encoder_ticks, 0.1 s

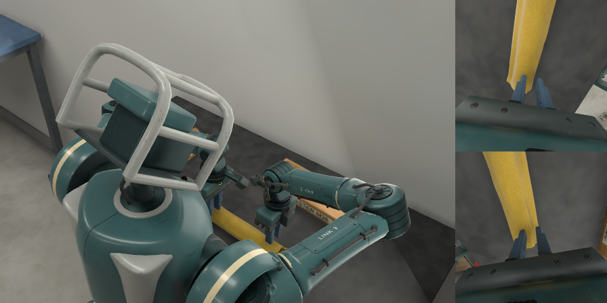R joints 100 16 -115 105 -85 66 -9, 387 -21 48, -1 1 -100, 100 7 -1, 20. L joints 69 47 -80 127 75 -94 -8, 341 154 56, 0 1 -100, -100 -6 0, 20. Torso joints 415. Base. Camera -311 -545 1050, 55 54 -64, 71 -71 1
3187,2228,742,3238,1084,2798,1948,20,2828,2581,1133,3490,2898,976,1955,20,415,0,0,2048

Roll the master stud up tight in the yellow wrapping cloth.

3183,2227,738,3239,1077,2793,1951,20,2814,2584,1125,3508,2883,981,1970,20,415,0,0,2048
